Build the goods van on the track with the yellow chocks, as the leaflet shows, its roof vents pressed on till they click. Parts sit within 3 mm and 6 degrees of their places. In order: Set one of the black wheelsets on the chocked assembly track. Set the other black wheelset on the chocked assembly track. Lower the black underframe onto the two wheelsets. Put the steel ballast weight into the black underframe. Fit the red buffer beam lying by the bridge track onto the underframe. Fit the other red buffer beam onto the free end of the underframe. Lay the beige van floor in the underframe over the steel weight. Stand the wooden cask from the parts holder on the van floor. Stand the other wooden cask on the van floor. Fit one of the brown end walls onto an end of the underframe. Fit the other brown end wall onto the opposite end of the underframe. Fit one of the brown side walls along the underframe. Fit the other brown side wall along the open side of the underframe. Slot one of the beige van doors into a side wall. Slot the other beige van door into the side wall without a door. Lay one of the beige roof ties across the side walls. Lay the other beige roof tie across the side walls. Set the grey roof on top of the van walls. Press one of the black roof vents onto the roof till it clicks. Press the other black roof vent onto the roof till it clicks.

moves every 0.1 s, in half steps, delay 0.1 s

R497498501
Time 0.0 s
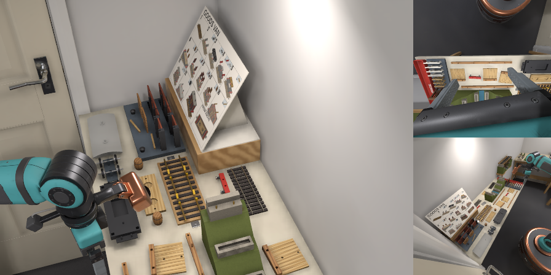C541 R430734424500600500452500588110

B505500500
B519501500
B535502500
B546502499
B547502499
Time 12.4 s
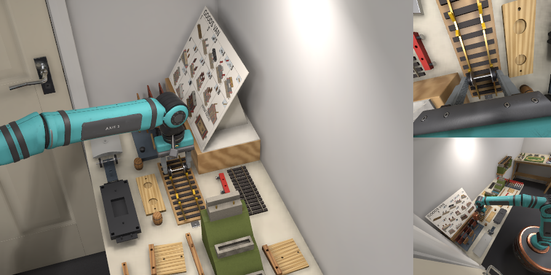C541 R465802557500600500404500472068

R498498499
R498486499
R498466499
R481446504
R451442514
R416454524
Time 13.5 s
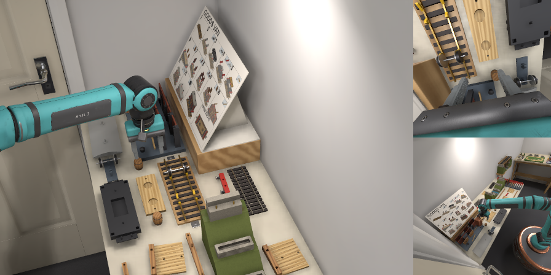C541 R438792565501600499404500472068

R375498536
R376498537
R395508530
R428526520
R463532509
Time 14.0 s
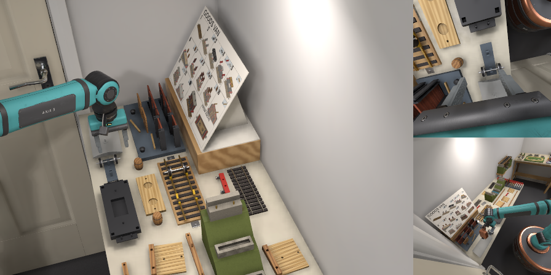C541 R411793573501600500404501472072

R486522503
hold
hold
hold
hold
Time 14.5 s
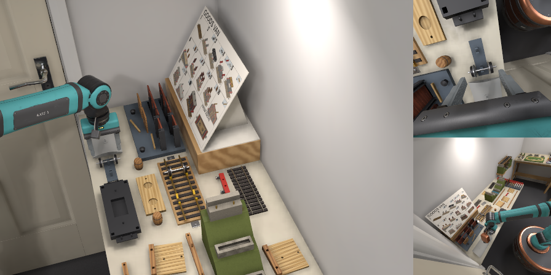C541 R408797574500600500404500472072

hold
hold
R499496497
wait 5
R499512497
R499526497500498500500
R499538497
R501538498
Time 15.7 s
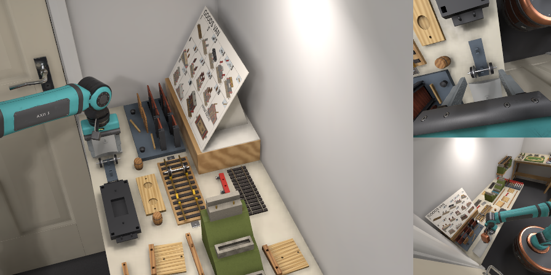C541 R408800574500600500404500472072

R499534497
R499526497
hold
hold
hold
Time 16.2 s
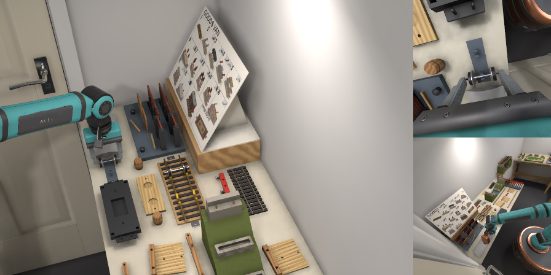C541 R408806574500600500404500472072

R498498499500500500481
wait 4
R499498497500500500495
hold
hold
R499474497
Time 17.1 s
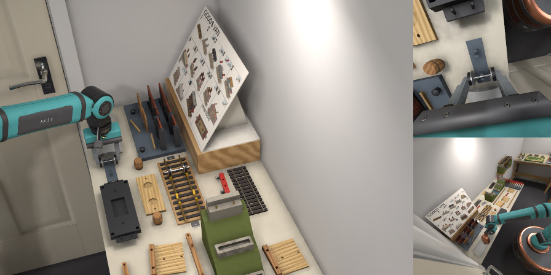C541 R408806574500600500404500472057

R503448495
R520420484
R540412471
R570430450
R594458435
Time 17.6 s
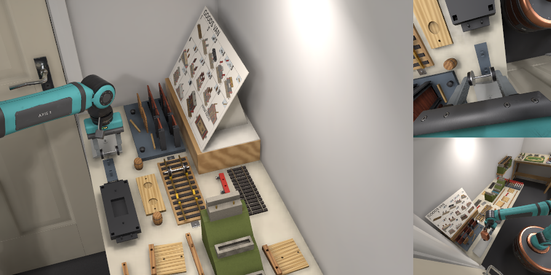C541 R414792570500600500404500472057

R608484424
R612494422
R613496421
R613496421
R612498422
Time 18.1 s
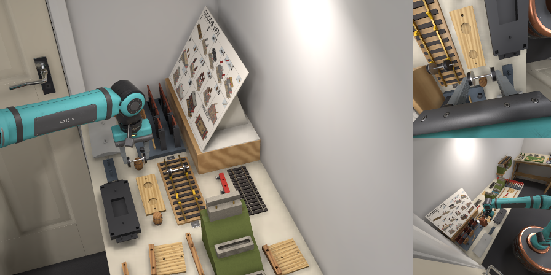C541 R440790552499600500404499472057

R612498422
R612498422
R611498424
R602508430
R587520439
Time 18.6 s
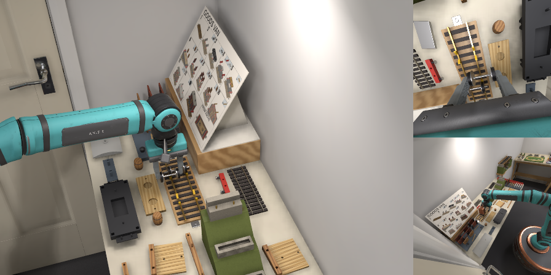C541 R465790535499600500404500472057

R556532460498502499500
R526538481
R503528495
hold
hold
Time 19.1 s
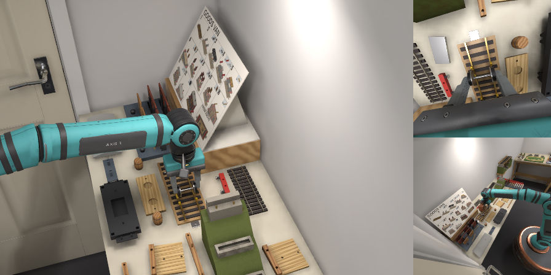C541 R473797530500600499404500473057

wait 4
R497498501
R496498502
hold
hold
hold
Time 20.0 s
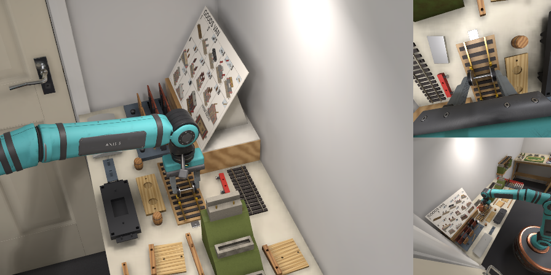C541 R473797530500600500404500473057

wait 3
R500498500
R500502500
R499506502
R497510501
R497508501
R498508499
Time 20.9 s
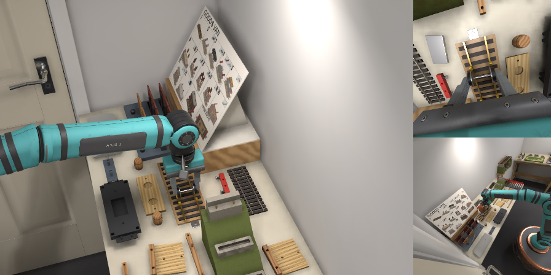C541 R473799531500600499404500472057

R498508499
R498508499
R498508499
R498508499
R498506499
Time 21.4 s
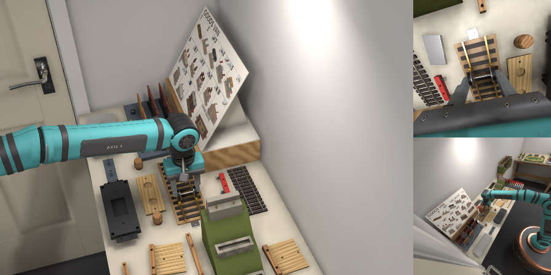C541 R473801531500600500404500473057

hold
hold
hold
R497498501501498498511
hold
hold
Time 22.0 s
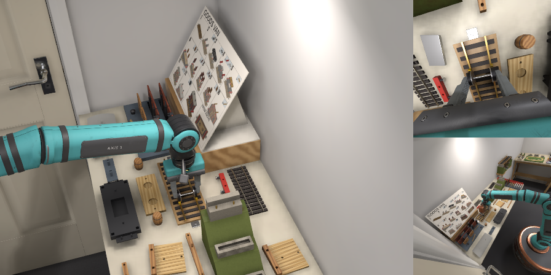C541 R473802531500600500404500472068

hold
R498486499
R498462499
R478444493
R445438486
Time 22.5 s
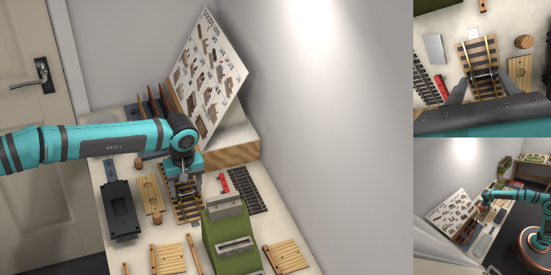C541 R473798531500600500404500472068

R407450478
R382466472
R370482469
R366488468
R366490468501500503532
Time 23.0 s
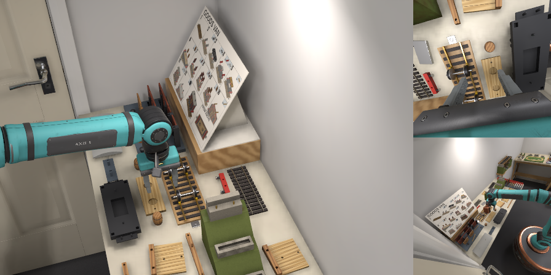C541 R450790525501600500404501472068

R369492468
R389504474
R421522482
R459530490
R484520495
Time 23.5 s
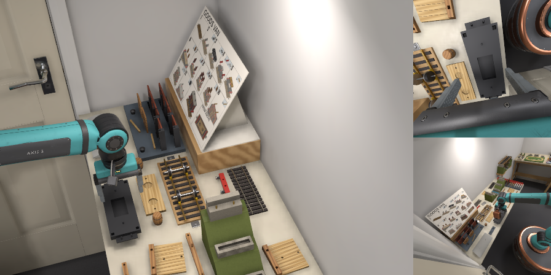C541 R425792519500600500404500472100

hold
R497496498
hold
hold
hold
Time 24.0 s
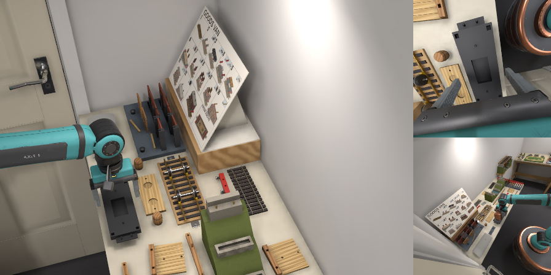C541 R424794519500600500404500472100

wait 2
R499516502
R499534502
R497548501
R498548499
R498542499
R498536499
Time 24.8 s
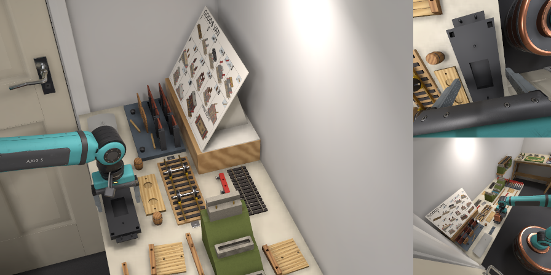C541 R424802519500600500404500472100

R498520499
hold
hold
R498498499501502498479
hold
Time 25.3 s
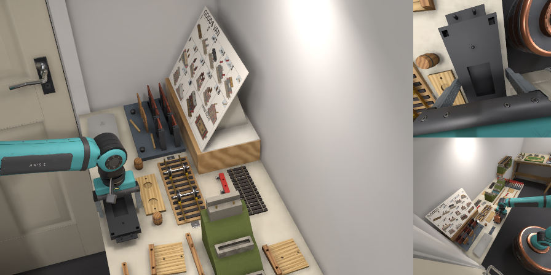C541 R424806519500600500404500472098

hold
hold
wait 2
R500474500500500500490
R503448502
R523418512
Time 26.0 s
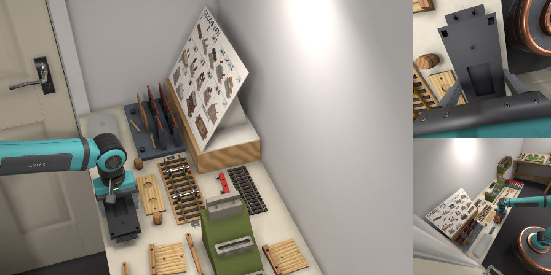C541 R424804519500600500404500472086

R546408525
R576424541
R595448552
R607466559
R610472561
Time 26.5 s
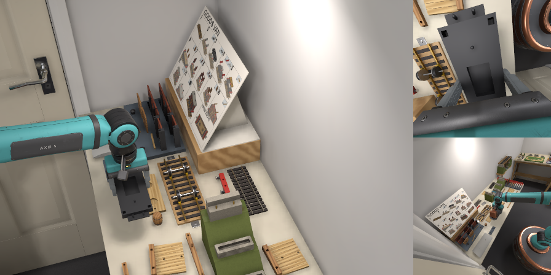C541 R439788527500600500404500473086

R610474561
R609478560
R600490555
R586504548
R553522529
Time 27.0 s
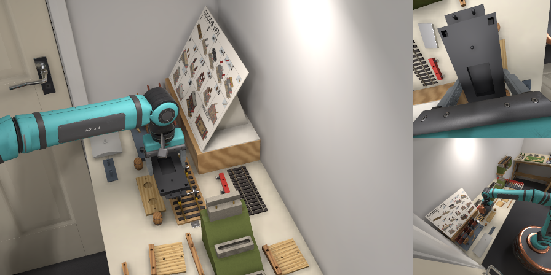C541 R464785541499600500404500473086

R523532512
R502524501501498498500
R498510499
hold
hold
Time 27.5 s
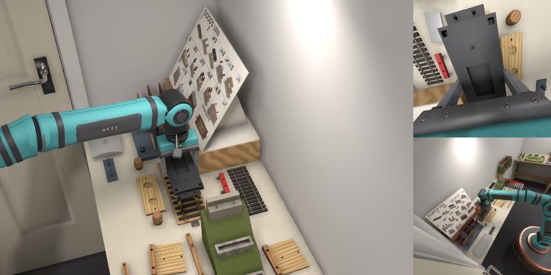C541 R469790544500600501404500472086

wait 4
R498498499
R498502499
R497506501
R497508501
R497508501
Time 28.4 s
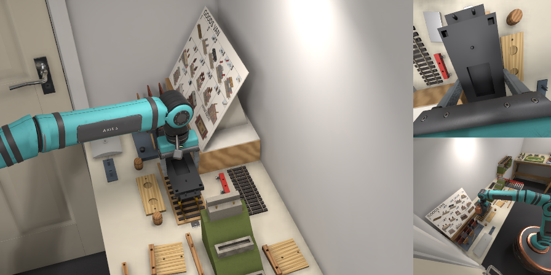C541 R469791544500600500404500472086

R498508499
R498508499
R498508499
R498508499
R498508499
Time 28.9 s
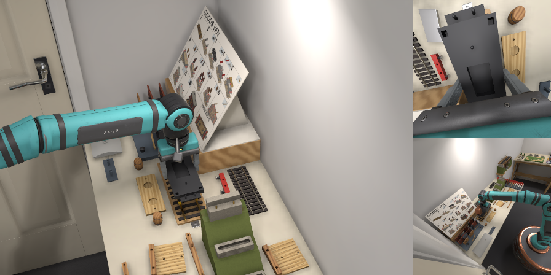C541 R469794544500600501404500472086

R498508499
R498508499
R498508499
R498508499
R498508499
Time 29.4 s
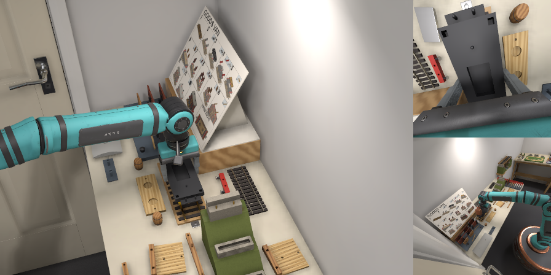C541 R469797544500600500404500472086

R498508499
hold
R498500499
hold
hold
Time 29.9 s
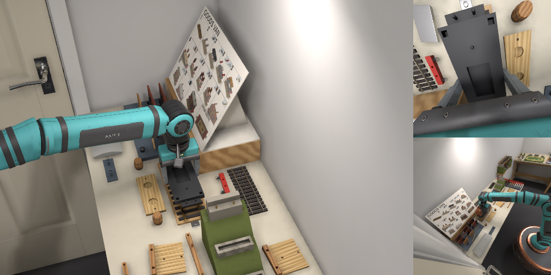C541 R469799544500600501404500472086

R498498499500500500510
hold
hold
hold
R497486501
R497462501
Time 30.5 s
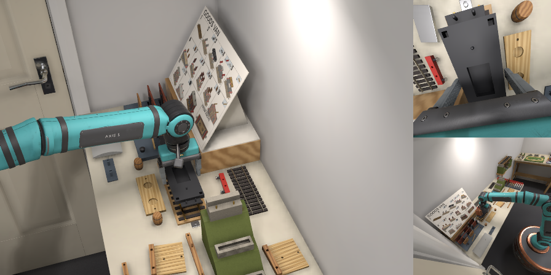C541 R469799544500600500404500472096

R496432495500506500500
R494408487500516500500
R490408475500532500500
R483426463500550500500
R482454455500560500500
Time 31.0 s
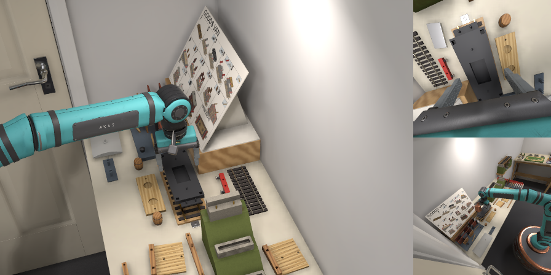C541 R467782540500600501401500489096

R483476456500560500500
R493486455500564500488
R503488452500574500500
R520486446500588500500
R541488451500594500500
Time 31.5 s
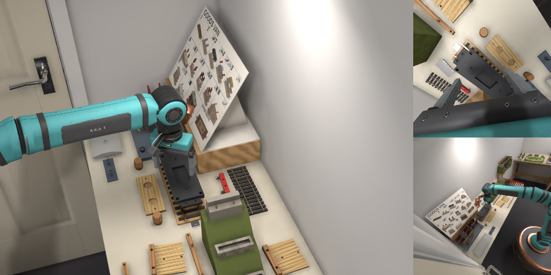C541 R467777529500600501411499545084

R564488456498594499500
R582488465498588499500
R586490474498576499500
R585494483500562500500
R582512486500556500500
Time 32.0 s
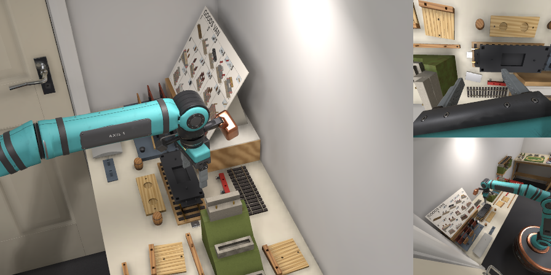C541 R484776522500600500457500590084

R587538487500558500500
R580572490498554499500
R562598492498540499500
R537606495498524499500
R516596498
